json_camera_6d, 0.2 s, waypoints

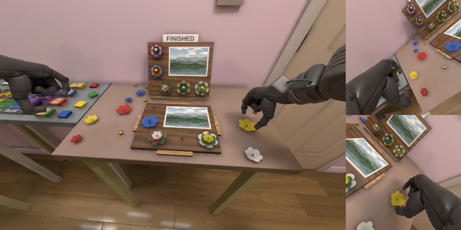R 245 8 388, 1 73 69, -16 -68 72, 34, tips 15 13 124, 15 80 126, 7 43 74, -10 40 66, -22 39 59. L -310 -31 328, 2 73 68, -16 67 -72, 33, tips 16 -13 110, 16 -80 111, 6 -44 74, -10 -40 66, -21 -39 59. Base. Head 3 26. Camera 1169, -2 -73 -68
{"right": {"position": [0.245, 0.008, 0.388], "rotation": [-0.987, 0.118, -0.108, -0.159, -0.677, 0.719], "gripper": 0.034, "thumb": [0.015, 0.013, 0.124], "index": [0.015, 0.080, 0.126], "middle": [0.007, 0.043, 0.074], "ring": [-0.010, 0.040, 0.066], "little": [-0.022, 0.039, 0.059]}, "left": {"position": [-0.310, -0.031, 0.328], "rotation": [0.987, 0.096, -0.131, -0.161, 0.674, -0.721], "gripper": 0.033, "thumb": [0.016, -0.013, 0.110], "index": [0.016, -0.080, 0.111], "middle": [0.006, -0.044, 0.074], "ring": [-0.010, -0.040, 0.066], "little": [-0.021, -0.039, 0.059]}, "base": [0.000, 0.000, 0.000], "head": [0.051, 0.449]}

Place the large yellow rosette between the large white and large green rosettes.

{"right": {"position": [0.250, 0.013, 0.397], "rotation": [-0.987, 0.120, -0.104, -0.158, -0.677, 0.719], "gripper": 0.033, "thumb": [0.015, 0.014, 0.124], "index": [0.015, 0.080, 0.126], "middle": [0.007, 0.043, 0.074], "ring": [-0.010, 0.040, 0.066], "little": [-0.021, 0.039, 0.060]}, "left": {"position": [-0.310, -0.031, 0.328], "rotation": [0.987, 0.095, -0.131, -0.161, 0.674, -0.721], "gripper": 0.034, "thumb": [0.016, -0.013, 0.110], "index": [0.016, -0.080, 0.111], "middle": [0.006, -0.044, 0.074], "ring": [-0.010, -0.041, 0.066], "little": [-0.021, -0.039, 0.060]}, "base": [0.000, 0.000, 0.000], "head": [0.053, 0.449]}
